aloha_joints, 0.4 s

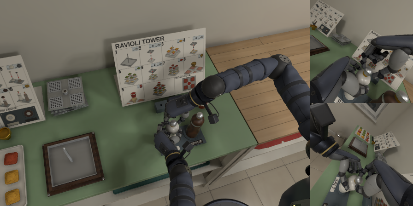R joints 80 63 -73 113 75 -65 24, 538 -234 183, 0 0 -100, 90 45 0, 15, tips 15 25 124, 16 66 125, 7 43 71, -10 40 64, -21 40 58. L joints 101 -1 -129 88 160 24 30, 539 -231 141, -13 -88 -45, -99 15 0, 31, tips 14 -14 124, 15 -75 125, 7 -45 63, -10 -43 56, -22 -42 51. Torso joints 710. Base. Camera 529 211 1015, 10 -51 -85, -95 -31 7
[1.766, -0.019, -2.252, 1.528, 2.787, 0.426, 0.524, 0.32, 0.014, -0.014, 0.124, 0.015, -0.075, 0.125, 0.007, -0.045, 0.063, -0.010, -0.043, 0.056, -0.022, -0.042, 0.051, 1.396, 1.103, -1.268, 1.968, 1.303, -1.137, 0.426, 0.16, 0.015, 0.025, 0.124, 0.016, 0.066, 0.125, 0.007, 0.043, 0.071, -0.010, 0.040, 0.064, -0.021, 0.040, 0.058, 0.710, 0.000, 0.000, 0.000]

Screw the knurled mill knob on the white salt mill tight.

[1.767, -0.019, -2.252, 1.529, 2.788, 0.426, 0.525, 0.16, 0.016, -0.033, 0.121, 0.017, -0.057, 0.121, 0.007, -0.045, 0.062, -0.011, -0.042, 0.056, -0.021, -0.041, 0.052, 1.397, 1.103, -1.269, 1.968, 1.303, -1.138, 0.427, 0.07, -0.002, 0.031, 0.124, 0.032, 0.060, 0.125, 0.007, 0.043, 0.071, -0.010, 0.040, 0.064, -0.021, 0.040, 0.058, 0.710, 0.000, 0.000, 0.000]
